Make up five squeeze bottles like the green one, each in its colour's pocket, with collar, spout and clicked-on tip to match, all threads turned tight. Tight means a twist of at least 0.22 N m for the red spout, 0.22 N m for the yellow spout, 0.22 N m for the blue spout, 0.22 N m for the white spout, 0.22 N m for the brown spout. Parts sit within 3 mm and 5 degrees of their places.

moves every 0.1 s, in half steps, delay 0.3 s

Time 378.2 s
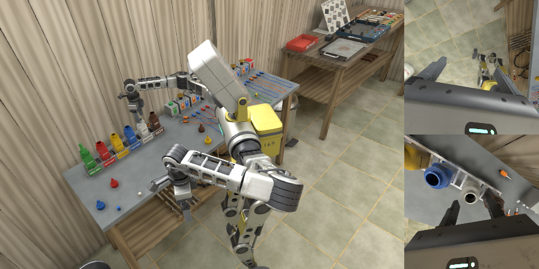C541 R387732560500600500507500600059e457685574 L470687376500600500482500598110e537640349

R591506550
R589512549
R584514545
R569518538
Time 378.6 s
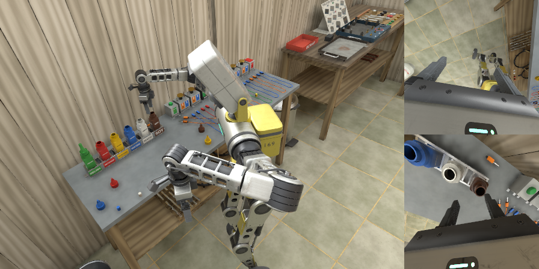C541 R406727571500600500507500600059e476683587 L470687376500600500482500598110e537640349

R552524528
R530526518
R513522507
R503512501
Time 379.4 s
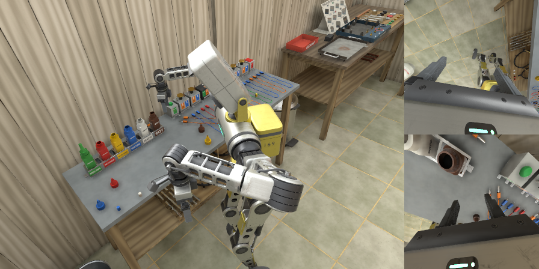C541 R423733580500600500507500600059e494681593 L470687376500600500482500598110e537640349

B479500482
R504498503 B465501470
R507498505 B453502460
L503498501 B444502452
L500500500 B440503448
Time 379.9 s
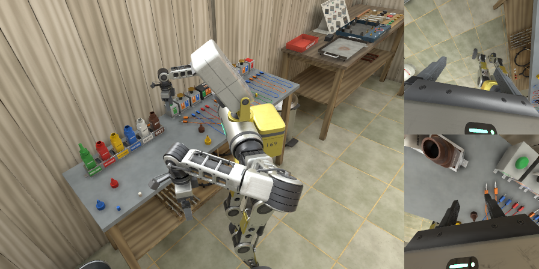C541 R432734585501600500511500599059e500681595 L472688379500600500485500599110e538640350

R503500501 B440503448
B444503452
B451502458
B462501467
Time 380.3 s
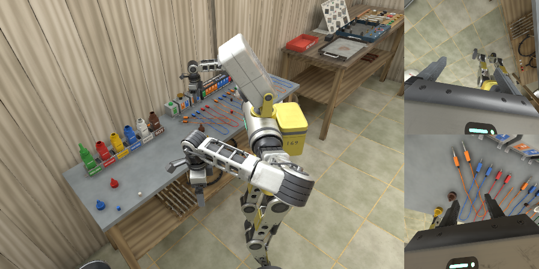C541 R480734602500600499527501596059e552681601 L486687393500600500502500600110e546640353

R496500497 B476500479
B491500491
R492500498 L495502498
hold
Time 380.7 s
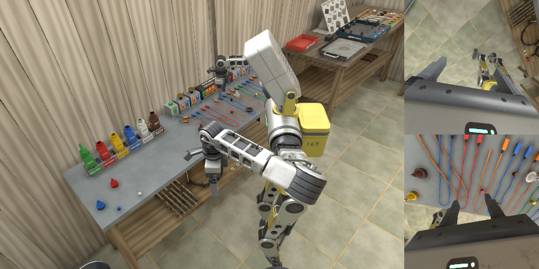C541 R510733609499600499536501593059e579681600 L495687399499600500511500599110e551640354

hold
R504500503
hold
L500500500
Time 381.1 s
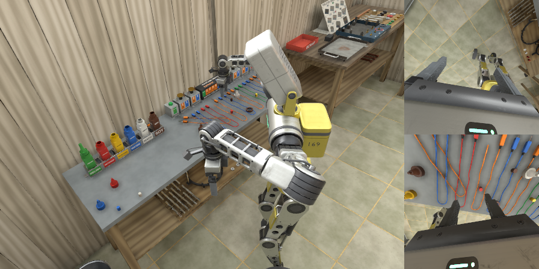C541 R511733609500600500537500593059e583681600 L495688400500600500512500599110e551640354

hold
hold
R510492501500500500506
R523486505500502500500
R549504510500518500500
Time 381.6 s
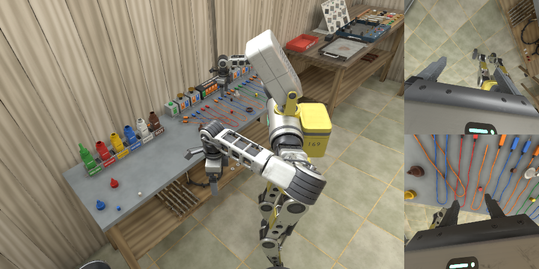C541 R511733609500600500537500593059e583681600 L495687400500600500512500599110e551640354

R572532515500538500500
R585550517500552500500
R585558517500558500500
R581564515500562500500
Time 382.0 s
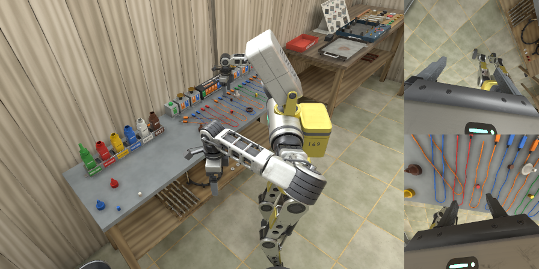C541 R517733610500600500541500591065e588680599 L495687400500600500512500599110e551640354

R578566514500564500500e554492477
R575566516500562500500
R569566514500556500500
R559560511502544499500
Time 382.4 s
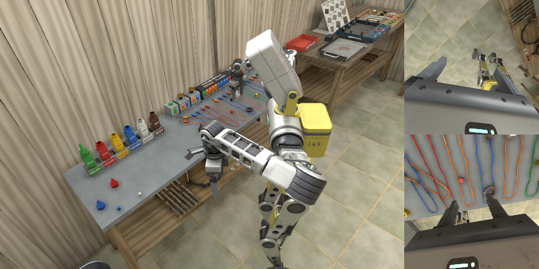C541 R535745614500600500575500566065e603675594 L495687400500600500512500599110e551640354

R542548509500532500500
R523534505500518500500
R511524503
R503512501
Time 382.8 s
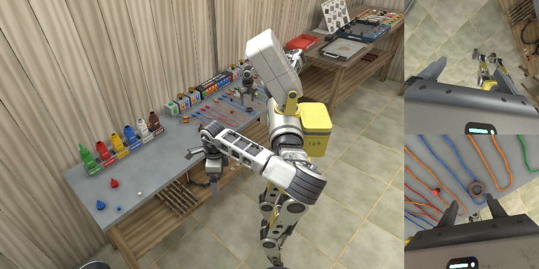C541 R550759616500600500595500530065e610674591 L495687400500600500512500599110e551640354

hold
hold
hold
hold
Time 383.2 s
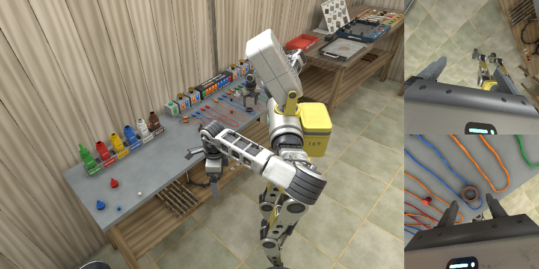C541 R553764617500600500597500523065e610674591 L495687400500600500512500599110e551640354

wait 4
R496512500
R494524501
R494534501
R498540501499500498500
R500534500
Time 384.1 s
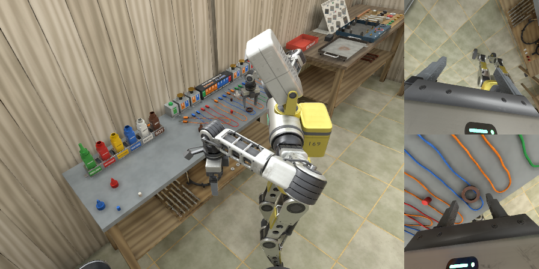C541 R552767617500600500597500523065e609675592 L495687400500600500512500599110e551640354

R500520500
R500508500
hold
hold
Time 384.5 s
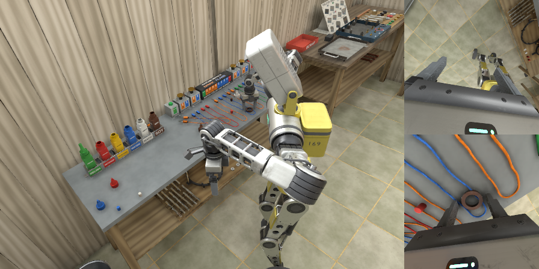C541 R552774617501600500597500523065e605676594 L495687400500600500512500599110e551640354

R500500500500500500476
hold
hold
hold
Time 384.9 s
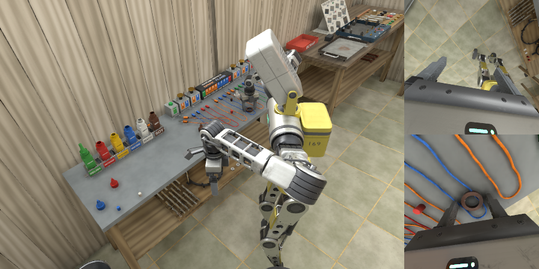C541 R552774617500600500597500523047e605676594 L495687400500600500512500599110e551640354

hold
R500500500500500500493
R500500500500500500504
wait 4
R497484499
R490466499
R471444498e507500496
R451428497e498506501
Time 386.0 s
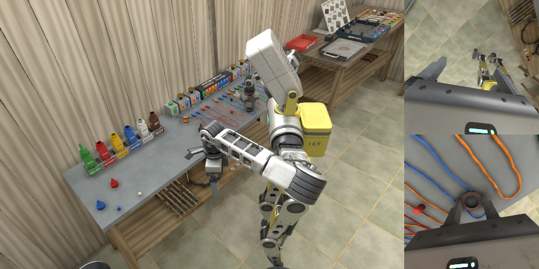C541 R551773617500600500597500523045e605676593 L495687400500600500512500599110e551640354

R434424495e480510509
R422428495
R415436494
R410440495
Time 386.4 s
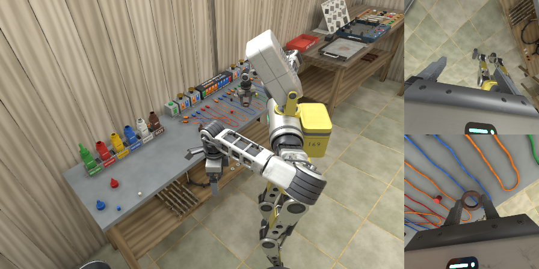C541 R544761617500600500597500523045e606676593 L495687400500600500512500599110e551641354

R409444493
R409446493
R408446494
R406448495
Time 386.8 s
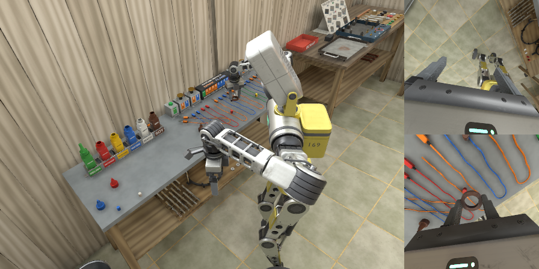C541 R526747616501600499597500523045e596679597 L495687400500600500512500599110e551641355

R408448494e409508504
R408448494e409502500
R408452494e405498493
R409458493e405496486
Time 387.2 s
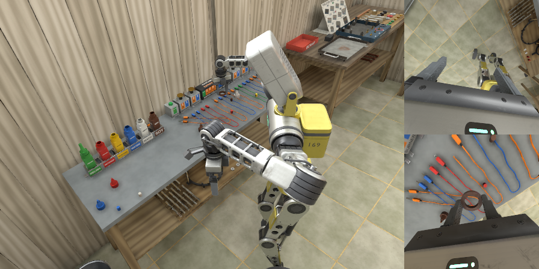C541 R506735614501600499597500523045e579683600 L495687400500600500512500599110e551641355

R421466493e414494481
R436478496e431494479
R458494498e456496483
R477504499
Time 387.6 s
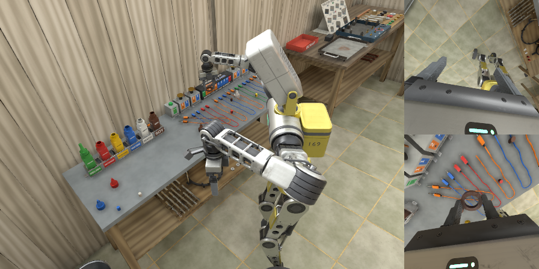C541 R486725613501600499597500523045e558682599 L495687400500600500512500599110e551640354

R491506500
hold
hold
hold
